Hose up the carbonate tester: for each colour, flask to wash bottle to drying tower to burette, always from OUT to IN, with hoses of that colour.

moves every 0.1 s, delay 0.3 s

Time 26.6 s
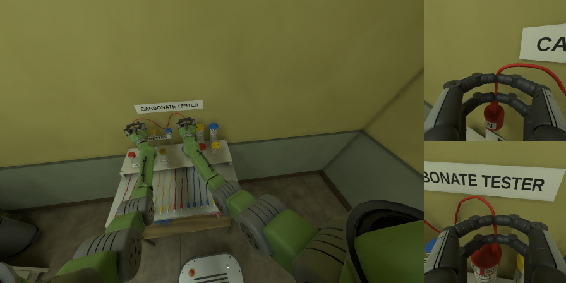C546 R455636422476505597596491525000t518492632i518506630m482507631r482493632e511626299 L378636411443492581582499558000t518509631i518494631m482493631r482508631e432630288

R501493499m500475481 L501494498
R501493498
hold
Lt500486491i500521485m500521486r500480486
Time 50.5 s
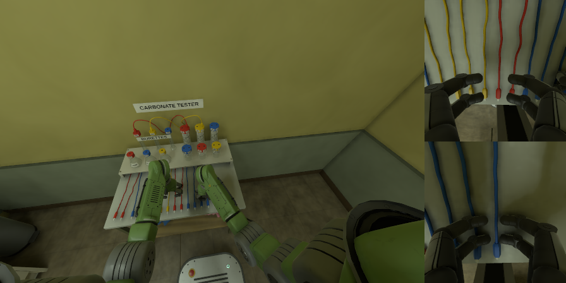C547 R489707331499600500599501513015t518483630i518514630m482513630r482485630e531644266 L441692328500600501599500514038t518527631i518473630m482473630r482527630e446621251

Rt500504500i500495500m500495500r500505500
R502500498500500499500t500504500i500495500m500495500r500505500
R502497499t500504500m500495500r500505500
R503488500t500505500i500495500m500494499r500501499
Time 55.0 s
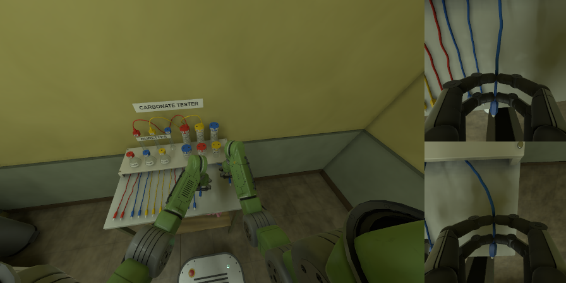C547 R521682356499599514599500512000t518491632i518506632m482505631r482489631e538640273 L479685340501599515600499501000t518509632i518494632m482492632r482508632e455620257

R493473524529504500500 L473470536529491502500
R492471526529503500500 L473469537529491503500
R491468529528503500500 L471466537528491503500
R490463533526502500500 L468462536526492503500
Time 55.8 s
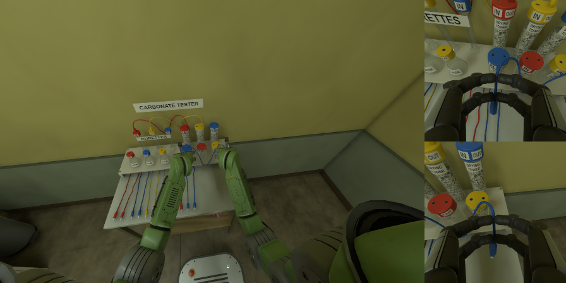C547 R514656381502561579600496501000t518491632i518506632m482505631r482489631e537645264 L455656373485562577597495523000t518509632i518494632m482492632r482508632e450627249

R490458540522501498500 L466457536521493506500
R490465541521500498500 L470465538520494506500
R490474542519500499500 L474474540518495506500m500511493
R492484543517500499500 L478485542516497505500
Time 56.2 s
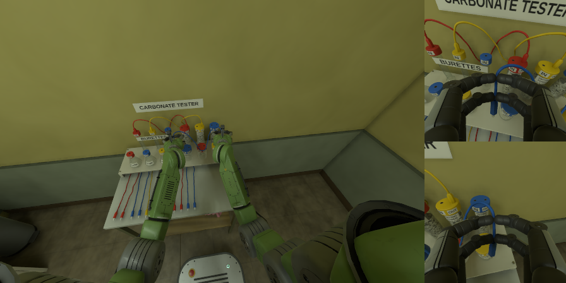C547 R510637399504534594600494498000t518491632i518506632m482505631r482489631e534642272 L440637388472535590595494531000t518509632i518494632m482492632r482508632e449628256

R493492543515499499500 L482491541515499505500
R495496536512499499500 L486496535512499504500
R496497527509499499500 L490497527509499503500
R498498516506499500500 L494497516506500502500
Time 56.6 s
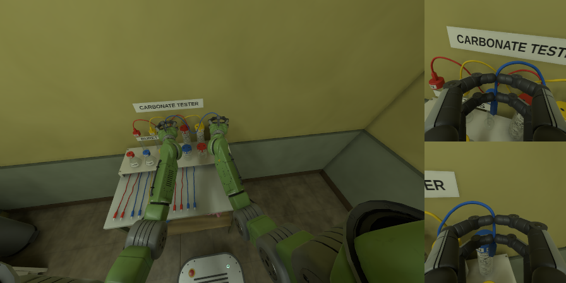C547 R506629417504511599600494496000t518491632i518506632m482505631r482489631e530638283 L430629405466511593594493535000t518509632i518494632m482492632r482508632e448629269

R499498508504499500500 L497498508
R500498503 L499498502502500501500t500494497i500508495m500509495r500492495
R500498501501500500500 L499498500t500496497i500506496m500507496r500494496
R501499500 L500499500
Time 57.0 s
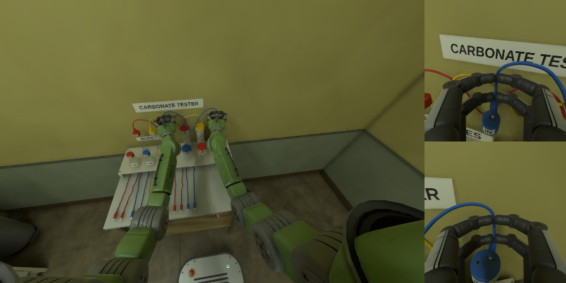C547 R504628425503501600600493497000t518491632i518506632m482505631r482489631e528635289 L427628413466501594594493534000t518509632i518494632m482492632r482508632e448629276

hold
hold
hold
hold
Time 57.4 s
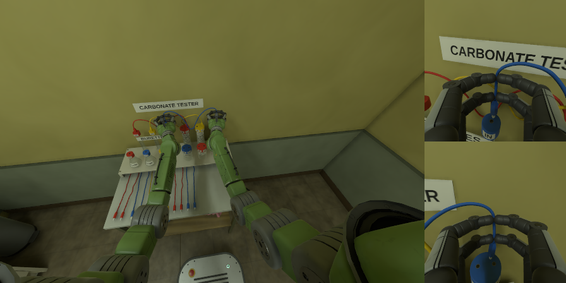C547 R504628426503500600600494497000t518491632i518506632m482505631r482489631e528634290 L426627414465500594594493535000t518509631i518494632m482492632r482508632e447629278

hold
hold
R500498498 L500498498
hold
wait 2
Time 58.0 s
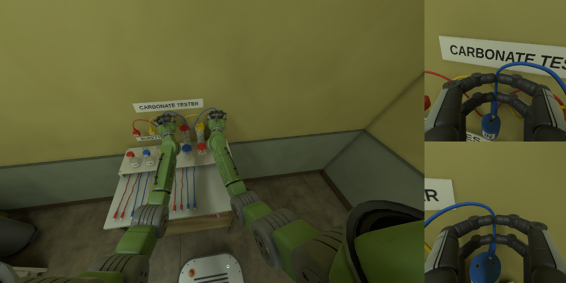C547 R504628426503500600600493497000t518491632i518506632m482505631r482489631e528634290 L426628414465500594594493535000t518509631i518494632m482492632r482508632e447629277

R500499496501500496500e500495499 L501500496501500501500
R499501493503500491500 L502502494502500502500
R498503493503500490500 L502504494503500503500
R498506495503500491500 L501506496
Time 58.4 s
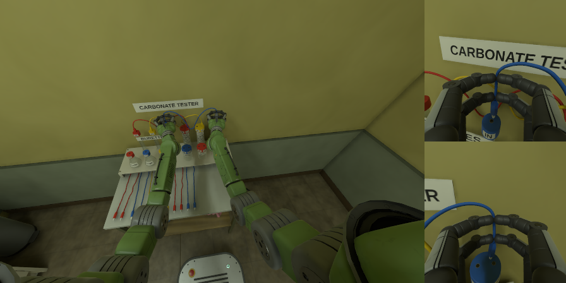C547 R504628425503500600600491497000t518491632i518506632m482505631r482489631e528635289 L426628413465500594594494535000t518509631i518494632m482492632r482508632e447630277

R499506500502500494500 L499505500501500501500
R500507503 L498505503
R501505503 L498506503
R501505501 L499506501
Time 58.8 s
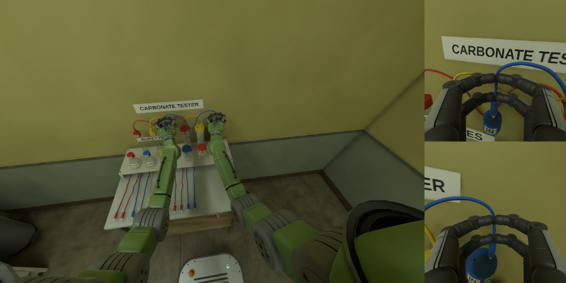C547 R503631424503496600598479496000t518491632i518506632m482505631r482489631e528636288 L427631413465496594594495534000t518509631i518494632m482492632r482508632e448633276

R501505499 L500504499
R501505497 L501504497r500493496
Lt500495497i500507496m500508496r500492496
Lt500494497i500508495m500509495r500491495
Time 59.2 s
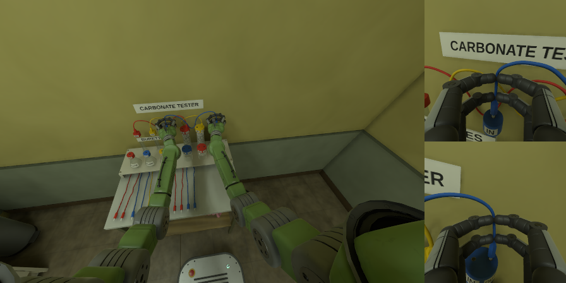C547 R503633425503495600598479496000t518491632i518506632m482505631r482489631e528635290 L426633414465496594594495534000t518509631i518494632m482492632r482508632e447633278

Lt500494496i500509494r500490494
Lt500493496i500510494m500510494r500489494
Lm500511493
R501505499t500509494i500487492m500487492r500513493 L500504499t500491495i500513492m500514492r500486492
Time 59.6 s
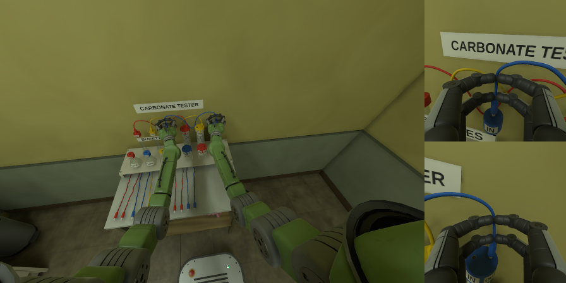C547 R503633425503495600598479496000t518491632i518506632m482505631r482489631e528635290 L426633414465495594594495534000t518509631i518494632m482492632r482508632e447633278

R500512499t500514490i500480486m500480486r500520487 L500512499t500486490i500520485m500521485r500479485
R500521500t500518486i500475479m500475479r500525481 L499521500t500482487i500525480m500526480r500474480
R500525500r500525481 L499526500i500526479m500526479
R501529500r500525481 L499529500
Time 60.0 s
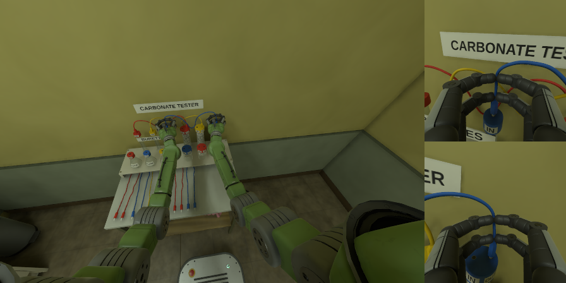C547 R503634425503495600598479496000t518491632i518506632m482505631r482490631e528635291 L426634414465495594594495534000t518509631i518494632m482493632r482508632e447633279

R501533501m500475480 L500533501
R500533502 L499536502497500500500
R500533502 L499533502
Lr500474480
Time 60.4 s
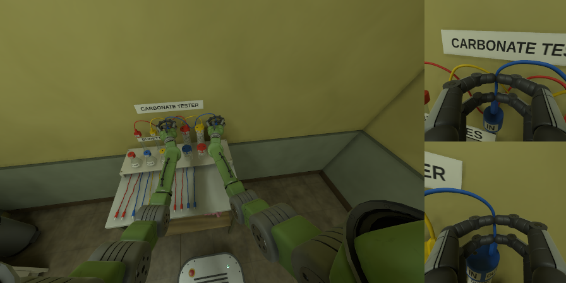C546 R503636428503492600598479496000t518492631i518506631m482505631r482491631e527634295 L426637417465493594594495534000t518509631i518493632m482493632r482508631e447634283

R501533501
hold
R501531501 L500531501
R501521501 L500521501
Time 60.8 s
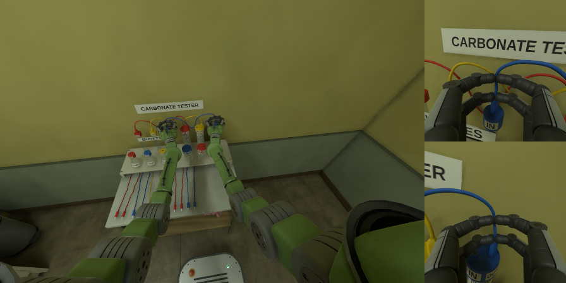C546 R502637429503492600598479496000t518492631i518506631m482506631r482491631e526633297 L425637418465492593594495534000t518509631i518493632m482493632r482508631e446633285

R500509500 L500510501
R500501499 L500502500
R499495498 L500495499
R499495498 L500495498
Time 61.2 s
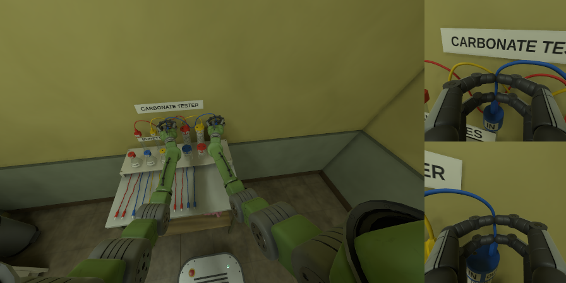C546 R503636428503494600598479496000t518492631i518506631m482505631r482491631e527634295 L426636417465494594594495534000t518509631i518493632m482493632r482507631e447633283

L500496497
L500496497
R500497497 Lt500484488i500524481m500524482r500477482
R500497497 Lt500486491i500521485m500521486r500480486
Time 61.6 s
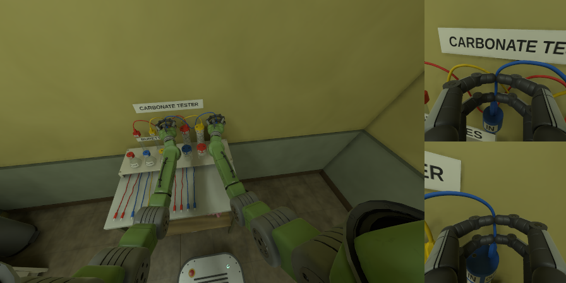C547 R503635425503496600598479497000t518492631i518506631m482505631r482491631e528635290 L426635414465496594594496534000t518509631i518493632m482493631r482507631e447633277

Lt500485489i500523482m500523483r500478483
Lt500483488i500525481m500525481r500476481
Lt500483487i500526479m500526480r500475480
Rt500515488i500477482m500477482r500522483 L500497497t500485488i500523481m500523482r500477482
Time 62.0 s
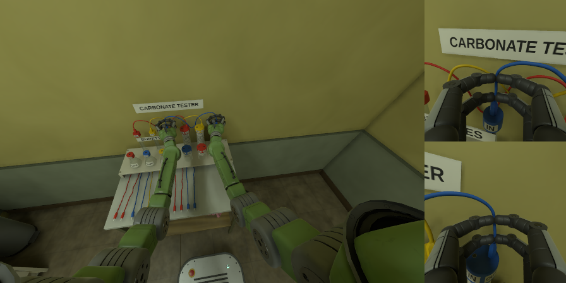C547 R503635424503496600598479496000t518492631i518506631m482505631r482491631e528635289 L426635413465496594594496534000t518509631i518494632m482493631r482507631e447633276

R500498496t500504494i500492491m500492492r500509492 L500497496t500496494i500508491m500509491r500492491
R500498492t500489499i500512498m500513498r500490498 L502497493t500512499i500488498m500489498r500511498
R500497488499500501500t500482500i500521500m500522500r500483500 L503497489499500500500t500518501i500479499m500480499r500519499
R500498480497500503500t500480502i500524502m500524501r500480501 L506498480496500499500t500520503i500476501m500478500r500521500
R502499468493501506500t500489501i500514501m500515501r500487501 L508501469492500498500t500514502i500486501m500486501r500514501
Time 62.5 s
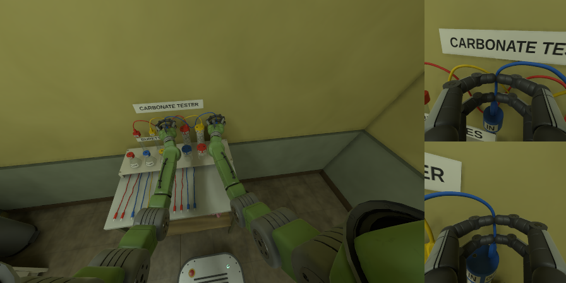C547 R503635424503495600598479496000t518491630i518506630m482506630r482490630e528636287 L426635412465496594594496534000t518510630i518494630m482493631r482508631e447634275

R504503456488502509500t500497499i500505500m500505500r500495500 L509503458488500498500t500505500m500495500r500505500
R505506445484501512500t500501500e505509480 L509507446484501497500t500499499e500499453
R506514440482500512500t500501500m500499500r500501500e513516460 L508514441482502496500t500497499i500501501r500499501
R505524441480499510500 L508524442480503495500t500497499
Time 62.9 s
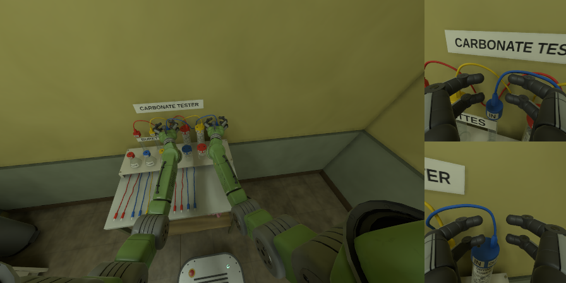C547 R504634415503503600599484497040t518472631i518527631m482528631r482472630e531641278 L429635404465503594594496535042t518530632i518472630m482472630r482528630e448634265

R503537447478499506500 L509537448479503495500
R499544457477499503500 L510547457477503494500
R497551463476498501500 L510553463475503493500
R495551465474497500500 L511552465473503492500
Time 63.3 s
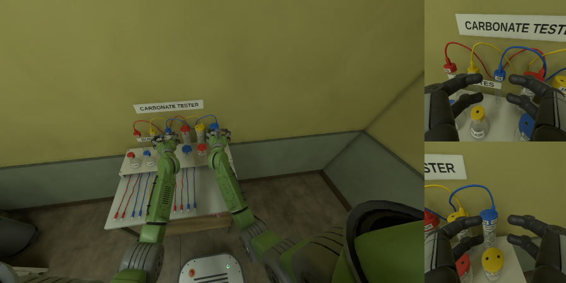C547 R505642392501529596600499500039t518473631i518527630m482527630r482473630e536646263 L432642381470529591595500532039t518527631i518473631m482472630r482527631e448634246

R494547464472497499500 L511548466472503492500
R494543464470497499500 L511544466471503492500
R494541463469497499500 L512541465470503492500
R494539461469497498500 L513537464470503493500
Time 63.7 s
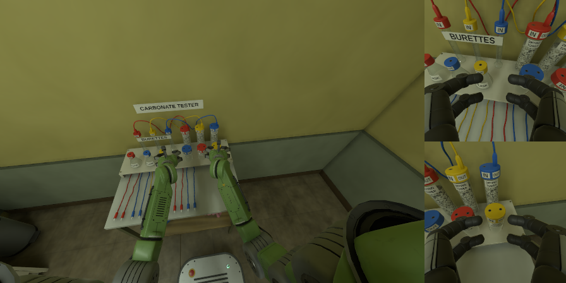C547 R503663375497560580600501503039t518473631i518527630m482527630r482473630e538647258 L437664365478562576596500527038t518527630i518473631m482472630r482527631e447631241

R494537456469496497500e496498509 L513533461470504493500e500487516
R495535450469496497500 L513529457470504494500
R496532448470497497500 L512524457471504494500
R496529451472498497500 L512520461474504495500
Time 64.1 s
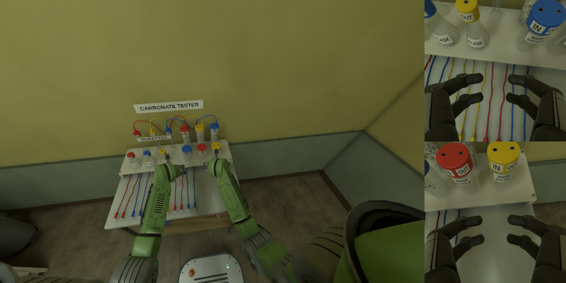C547 R500681359496588548600500508039t518473631i518527630m482527630r482473630e536645262 L443681350489589545597501522038t518527630i518473631m482472630r482527631e447627245

R497523460478498497500 L509515469479504497500
R498515474485498498500 L505509480486502499500
R500507487492499499500 L502505490493501500500
R501502495
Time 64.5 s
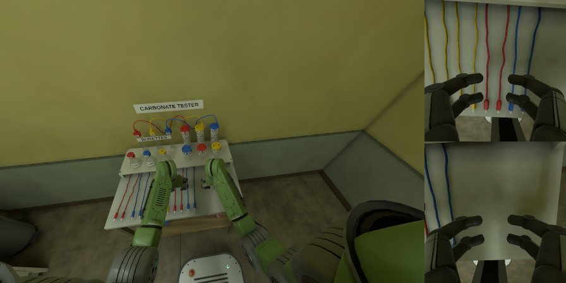C547 R498695336499600507599501513039t518473631i518527630m482527630r482473630e535645264 L449692331499600507599500515038t518527630i518473631m482472630r482527631e447624250

hold
R501500499
hold
hold
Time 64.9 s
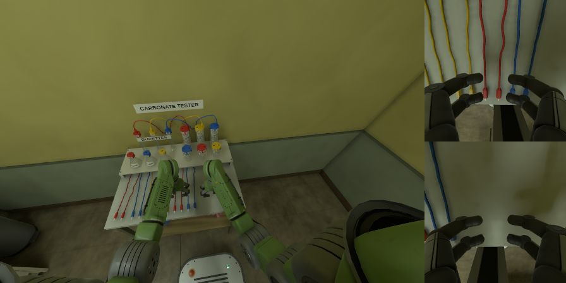C547 R498697332499600500599501514039t518473631i518527630m482527630r482473630e534644264 L450693329499600500599501514038t518527630i518473631m482472630r482527631e448623251

hold
R500500500 L500500500
R500501501
R500500500 L500500500
hold
L500500499
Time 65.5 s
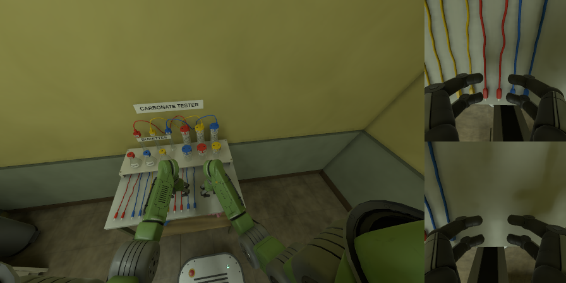C547 R498698332499600500599501514039t518473631i518527630m482527630r482473630e534644264 L450693329499600500599501514038t518527630i518473631m482472630r482527631e448623252

hold
B500507500
B500521500
B500537500
B499547501
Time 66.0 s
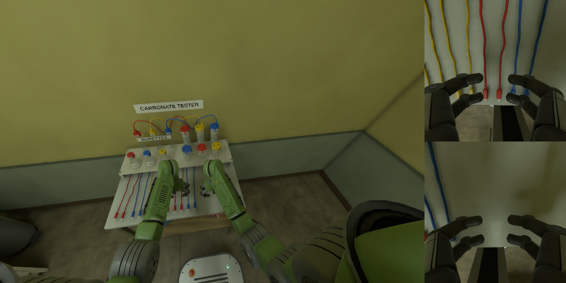C547 R498698332499600500599501514039t518473631i518527630m482527630r482473630e533644264 L449694329499600500599501514038t518527630i518473631m482472630r482527631e447624252

B499550501
B499546501
B500535501
B500518501
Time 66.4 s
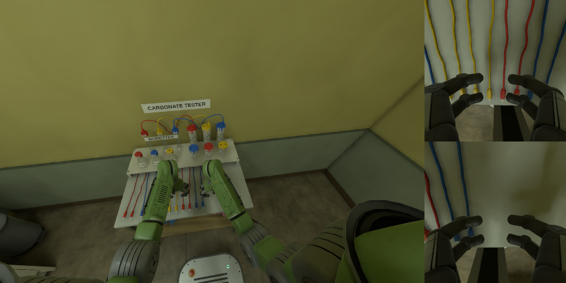C547 R497698332500600500599500514039t518473631i518527630m482527630r482473630e534644264 L449694329499600500599501514038t518527630i518473631m482472630r482527631e447624252

hold
hold
hold
hold
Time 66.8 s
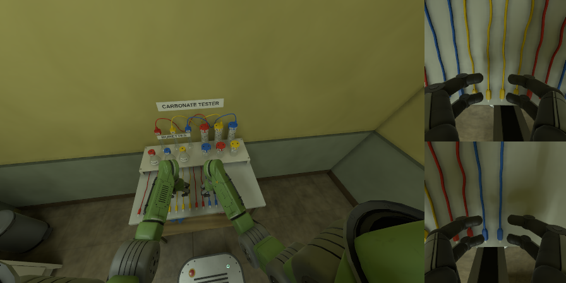C547 R500698333500600500599500514039t518473631i518527630m482527630r482473630e537645265 L452694329500600500599500514038t518527630i518473631m482472630r482527631e451624252

hold
hold
hold
hold
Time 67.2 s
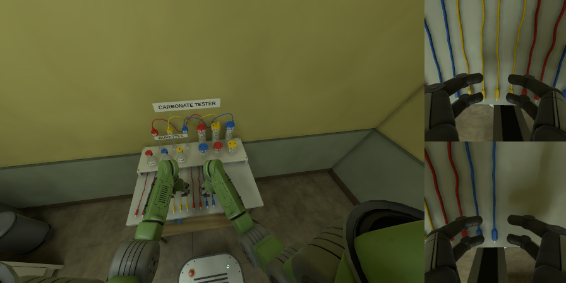C547 R498698332499600500599501514039t518473631i518527630m482527630r482473630e533644264 L449694329499600500599501514038t518527630i518473631m482472630r482527631e447624252

hold
hold
hold
hold
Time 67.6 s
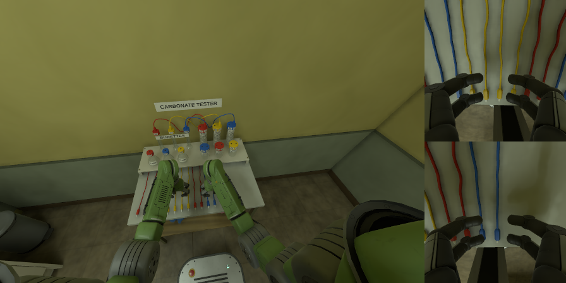C547 R498698332499600500599501514039t518473631i518527630m482527630r482473630e534644264 L449694329499600500599501514038t518527630i518473631m482472630r482527631e448624252

hold
hold
hold
R501503499t500502500i500497500m500497500r500503500
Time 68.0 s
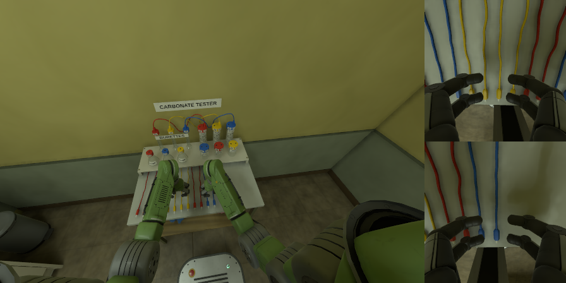C547 R498698332499600500599501514039t518473631i518527630m482527630r482473630e534644264 L449694329499600500599501514038t518527630i518473631m482472630r482527631e448624252

R501507499t500505500i500495500m500495500r500505500
R501513498500501500500
R501517498i500495500m500495500r500505500
R501519498t500502499i500495500m500495500r500505500
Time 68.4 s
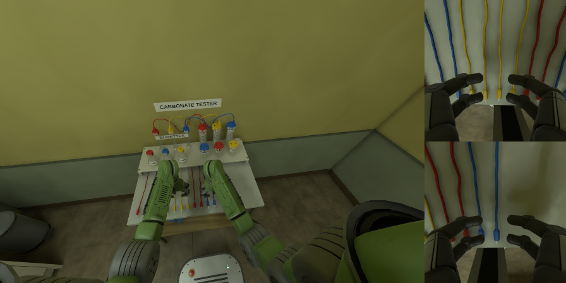C547 R498699332499600500599501514035t518475631i518525630m482525630r482475630e534645264 L449694329499600500599501514038t518527630i518473631m482472630r482527631e447624252

R502518498t500502499i500495500m500495500r500505500
R501513499t500503500i500495500m500495500r500505500
R501509499t500503500i500495500m500495500r500505500
R500504499t500503500i500495500m500495500r500505500
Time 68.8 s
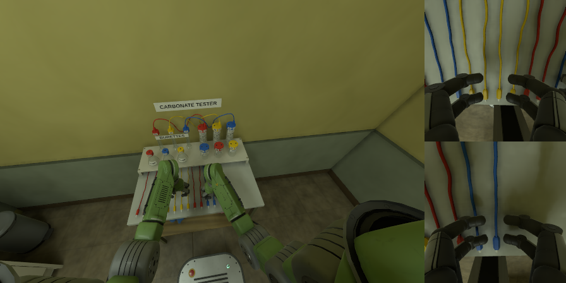C547 R499707332500600500599500513025t518479630i518519630m482519630r482481630e535646264 L449694329499600500599501514038t518527630i518473631m482472630r482527631e448624252

R501502499t500504500i500495500m500495500r500505500
R501502499500500499500t500504500i500495500m500495500
Rt500504500i500495500m500495500r500505500
Rt500504500i500495500m500495500r500505500
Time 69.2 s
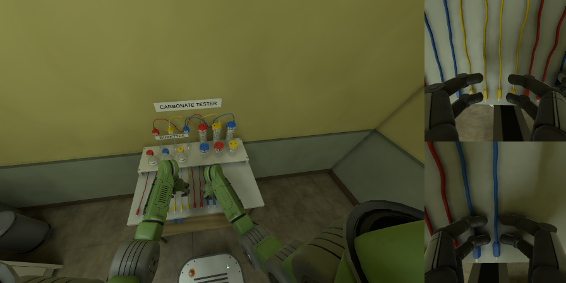C547 R499709332499600500599501513016t518482630i518514630m482514630r482485630e535646264 L449694329499600500599501514038t518527630i518473631m482472630r482527631e448624252

Rt500504500i500495500m500495500r500505500
R502500499t500505500i500495500m500495500r500505500
R502497499t500505500i500495500m500495500r500505500
R503488500t500505500i500495500m500495500r500506500
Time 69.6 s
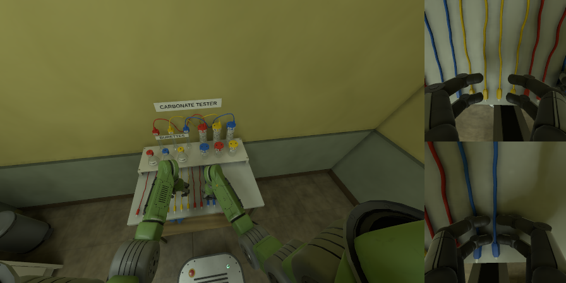C547 R498709332499600500599501513006t518487631i518508630m482508630r482488631e535646264 L449694329499600500599501514038t518527630i518473631m482472630r482527631e448624252

R506479502t500505500i500495500m500494499r500501499 L504500499
R517474509t500506499i500494499m500498498 L515501500
R530474517t500503498i500495497m500495497r500506497 L530502501
R544475527t501505495i500492494m500492495r500511495 L548504503500499500500
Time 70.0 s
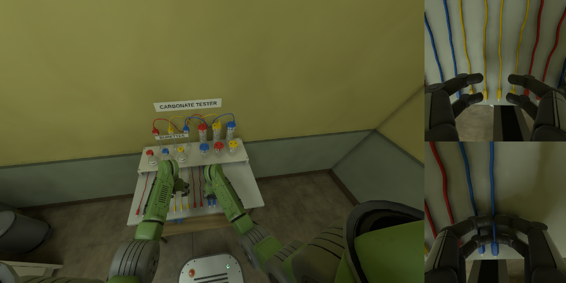C547 R500703333500600500599500513000t518490633i518506633m482506633r482488633e535645264 L450694329499600500599501514038t518527630i518473631m482472630r482527631e448624252

R552478532t501507494i500488492m500489493r500514493 L562506504
R554480533 L568506505500499499500
R550482530500499500500t500508495i500489493 L565506504
R537486522 L552504502
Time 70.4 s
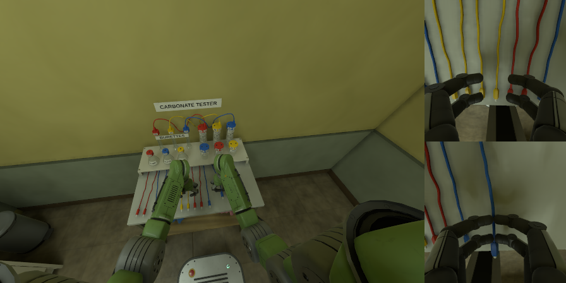C547 R516694343500600500599500513000t519490632i518505632m482506632r482490632e538643270 L468696331499600500599501515038t518527630i518473631m482472630r482527631e452625256

R522491512 L535502501
R510494505 L518501500
R503497501 L507500499
hold
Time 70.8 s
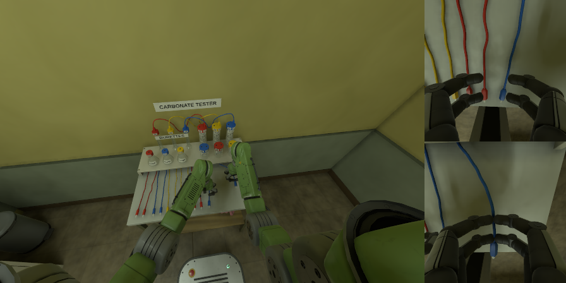C547 R531689352499600500599501514000t518490632i518505632m482506632r482490632e540639276 L489698332499600500599501515038t518527630i518473631m482472630r482527631e459625261

hold
hold
hold
hold
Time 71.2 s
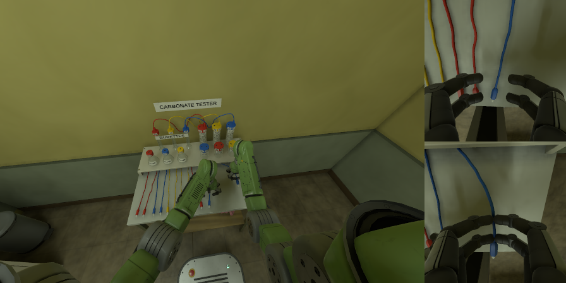C547 R533688353500600500599500514000t518490632i518505632m482506632r482490632e541639277 L491698332500600500599500515038t518527630i518473631m482472630r482527631e461625262

hold
R499498498 L499499498
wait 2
R499500499
hold
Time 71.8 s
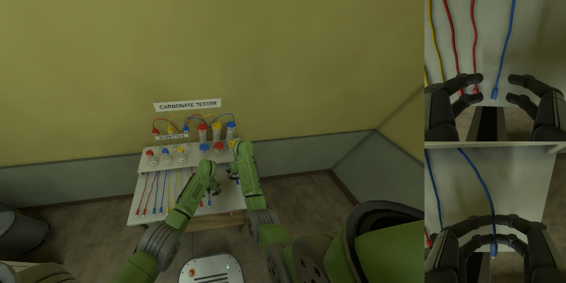C547 R532688353500600500599500514000t518490632i518505632m482506632r482490632e541639277 L491698332500600500599500515038t518527630i518473631m482472630r482527631e460625262

hold
hold
L500503499500502500500t500496500i500505499m500505500r500495499
L501507499500505500500
L503513498500509500500i500505500r500495500
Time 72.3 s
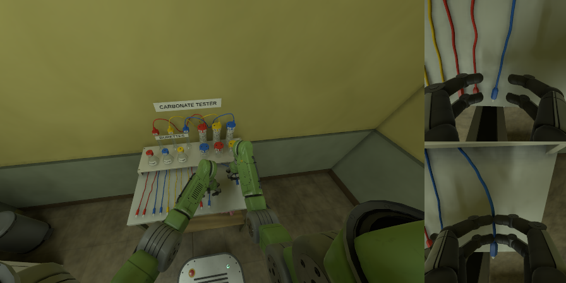C547 R532688353500600500599500514000t518490632i518505632m482506632r482490632e541639277 L491698332500600500599500515038t518527630i518473631m482472630r482527631e460625262

L504516498500512499500t500497500i500505500m500504500r500495500
L504518498500511499500i500505500m500504500r500495500
L502517498501507500500t500497500i500505500m500504500r500495500
L501514498501503500500t500497500i500505500m500504500r500495500
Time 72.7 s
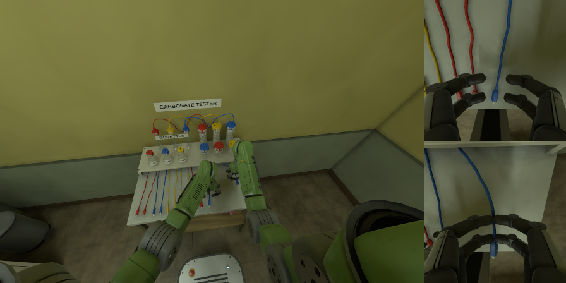C547 R532688353500600500599500514000t518490632i518505632m482506632r482490632e541639277 L492702332500600500600500506029t518523630i518478630m482477630r482522631e461626262

L500509499t500496500i500505500m500504500r500495500
Lt500496500i500505500m500504500r500495500
L499502499t500496500i500505500m500504500r500495500
Lt500496500i500505500m500504500r500495500
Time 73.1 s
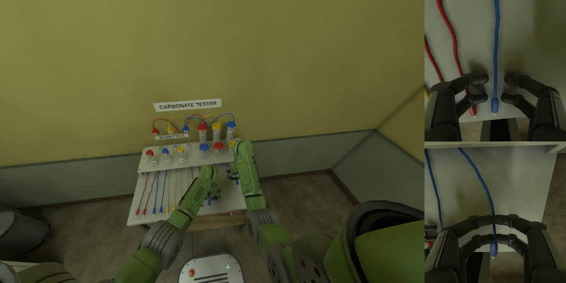C547 R532688353500600500599500514000t518490632i518505632m482506632r482490632e541639277 L493708331500600500600500497020t518520631i518484630m482481630r482516631e462628263

Lt500496500i500504500m500504500r500496500
Lt500496501i500504501m500504501r500496501
Lt500496501i500504501m500504501r500496501
L499500498t500496501i500504501m500504501r500496501
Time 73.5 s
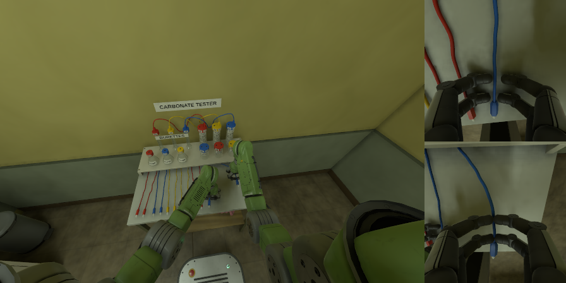C547 R532688353500600500599500514000t518490632i518505632m482506632r482490632e541639277 L493709332500600500600500497009t518515630i518490630m482486630r482510630e462628263

L499497498t500496500i500505500m500505500r500495500
L499487499t500495500i500506500m500505500r500494500
L498475501t500494499i500506499m500506499r500494499
R500497500502500500500 L497463508502500500500t500498498i500503498m500503498r500497498
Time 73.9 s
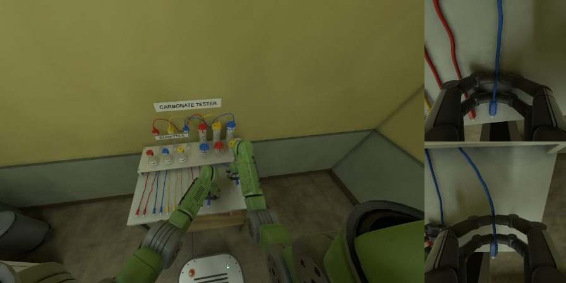C547 R532688353500600500599500514000t518490632i518505632m482506632r482490632e541639277 L493708332500600500600500497001t518510631i518493631m482489631r482507631e461627263

R499494502505501500500 L496457515504500500500t500495496i500507495m500507495r500493495
R498488508511503500500 L493456526511499500500t500493495i500511493m500511494r500490493
R498483515518505501500 L490461532518498500500t500492495i500512493m500512493r500488493
R498477520524507501500 L487466535524497500500
